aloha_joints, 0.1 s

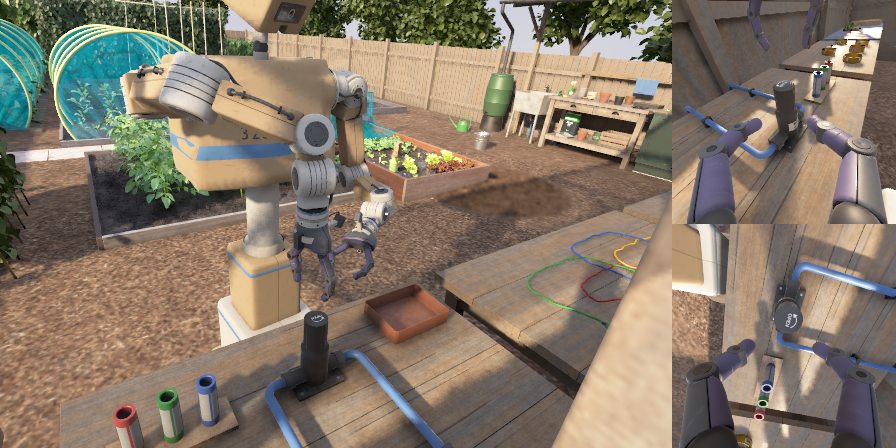R joints 103 3 -119 75 -65 20 156, 435 -112 267, -1 2 -100, 99 13 -1, 67, tips 0 -42 146, 0 42 147. L joints -7 13 -12 103 -48 -11 96, 361 37 209, 49 -83 -29, -87 -49 -6, 52, tips 0 35 146, 0 -34 147. Torso joints 724. Base. Camera 973 -485 730, -70 56 -44, 60 80 6
[-0.115, 0.220, -0.216, 1.792, -0.830, -0.194, 1.682, 0.41, 0.000, 0.035, 0.146, 0.000, -0.034, 0.147, 1.793, 0.049, -2.073, 1.313, -1.127, 0.353, 2.725, 0.53, 0.000, -0.042, 0.146, 0.000, 0.042, 0.147, 0.724, 0.000, 0.000, 0.000]

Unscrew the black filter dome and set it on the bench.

[-0.116, 0.209, -0.227, 1.830, -0.845, -0.279, 1.759, 0.41, 0.000, 0.035, 0.146, 0.000, -0.034, 0.147, 1.785, 0.035, -2.080, 1.308, -1.133, 0.330, 2.745, 0.53, 0.000, -0.043, 0.146, 0.000, 0.042, 0.147, 0.724, 0.000, 0.000, 0.000]
